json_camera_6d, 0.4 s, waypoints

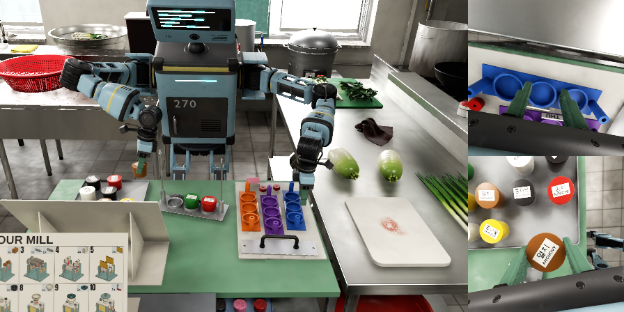R -357 40 1509, -29 87 41, -20 -47 86, 55. L 250 153 1461, -3 88 48, -3 48 -88, 46. Base. Camera 1733, 3 -88 -47
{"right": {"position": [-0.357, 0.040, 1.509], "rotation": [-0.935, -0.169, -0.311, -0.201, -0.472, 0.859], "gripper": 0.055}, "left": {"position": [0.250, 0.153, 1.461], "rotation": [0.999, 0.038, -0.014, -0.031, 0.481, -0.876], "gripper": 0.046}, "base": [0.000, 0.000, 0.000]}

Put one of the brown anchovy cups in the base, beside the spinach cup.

{"right": {"position": [-0.238, 0.045, 1.504], "rotation": [-0.881, -0.093, -0.464, -0.380, -0.447, 0.810], "gripper": 0.048}, "left": {"position": [0.250, 0.153, 1.462], "rotation": [0.999, 0.038, -0.014, -0.031, 0.481, -0.876], "gripper": 0.046}, "base": [0.000, 0.000, 0.000]}
